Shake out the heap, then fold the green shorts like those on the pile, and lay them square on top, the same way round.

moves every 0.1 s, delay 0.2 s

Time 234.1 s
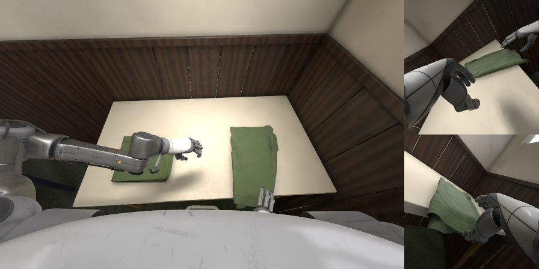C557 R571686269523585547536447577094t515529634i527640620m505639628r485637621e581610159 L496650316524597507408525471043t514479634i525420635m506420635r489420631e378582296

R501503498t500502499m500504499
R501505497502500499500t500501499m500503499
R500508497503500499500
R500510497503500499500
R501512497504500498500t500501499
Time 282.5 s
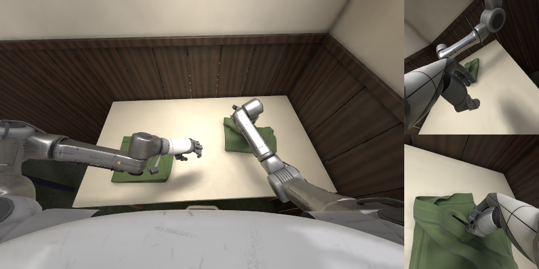C557 R573680378487598483561521577000t517541635i525558636m507554637r488552632e584633280 L496650315524597507408525471043t514479634i525420635m506420635r489420631e378582295

Rt503527489i496486494m499490494
Rt505540481i495481490m499487492
Rt506543478i495478489m499486492
Rt506541478
Rt505540479i495477489
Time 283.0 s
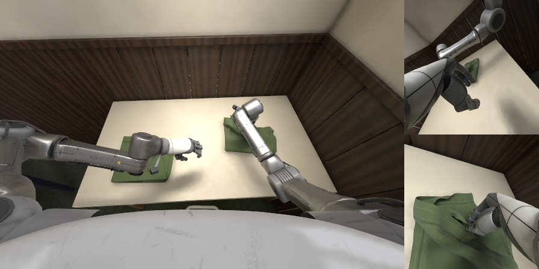C557 R573680378487598483561521577000t517544635i524555636m506553637r488552632e584633280 L496650315524597507408525471043t514479634i525420635m506420635r489420631e378582295

Rt505540479
Rt505540479
Rt505540479
R501498500500499501500t505539479
R502496501500498501500t505539479
R504492503500496500500t505539479
R506489506499493500500t505539479
R507489508498491501500t505539479
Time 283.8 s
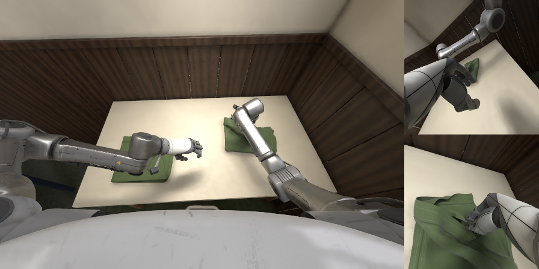C557 R573679378487598483560521577000t518545635i526556636m506553636r488552632e584633281 L496650315524597507408525471043t514479634i525420635m506420635r489420631e378582295

R507492509498490502500t505539479
R508494511499489501500t505539479
R508496512500488501500t505539479
R508498513500487501500t505539479
R508500513500487500500t505539479
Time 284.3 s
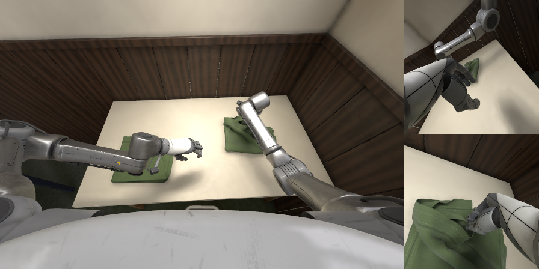C557 R577675383489597478546524586000t518546635i526556636m506553636r488552632e589629286 L496650315524597507408525471043t514479634i525420635m506420635r489420631e378582295

R507502513501488500500t505539479
R507502512501489500500t505539479
R505502509501491500500t505539479
R504501507501494500500t505539479
R503501503500496501500t505539479
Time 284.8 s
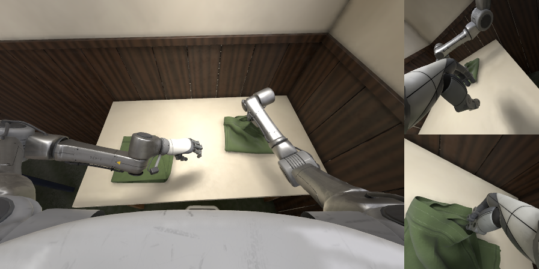C557 R581676391494597476524525594000t518546635i526556636m506553636r488552632e593624292 L496650315524597507408525471043t514479634i525420635m506420635r489420631e378582295

Rt505539479
R500499500501500500500t505539479
Rt505539479
R500499499t505539479
Rt505539479
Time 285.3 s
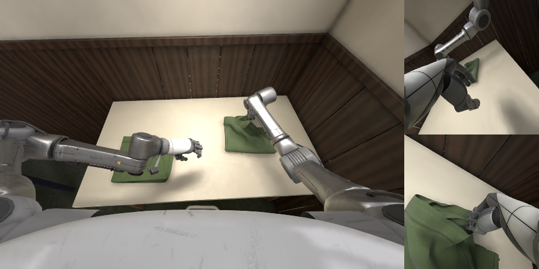C557 R582677393496597476518524595000t518546635i526556636m506553636r488552632e594622294 L496650315524597507408525471043t514479634i525420635m506420635r489420631e378582295

R501499500500499500500t505539479
R502499503t505539479
R503500507501498500500t505539479
R504501510501497500500t505539479
R504503511501496500500t505539479
R503504512502496500500t505539479
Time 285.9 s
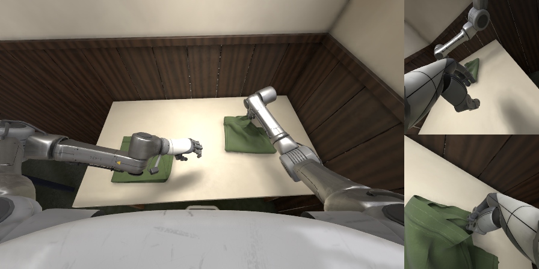C557 R583677395496597477516524596000t518546635i526556636m506553636r488552632e594621295 L496650315524597507408525471043t514479634i525420635m506420635r489420631e378582295

R502505511502496500500t505539479
R501506509502496500500t505539479
R501506506t505539479
R501506504501499500500t505539479
R500502502501499500500t505539479
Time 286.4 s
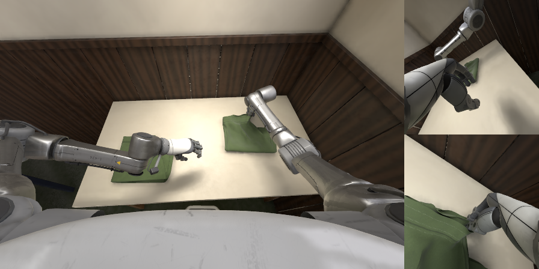C557 R584680402498598478509522597000t518546635i526556636m506553636r488552632e592617300 L496650315524597507408525471043t514479634i525420635m506420635r489420631e378582295

Rt505539479
Rt505539479
R501499499501500500500t505539479
Rt505539479
R500499499t505539479
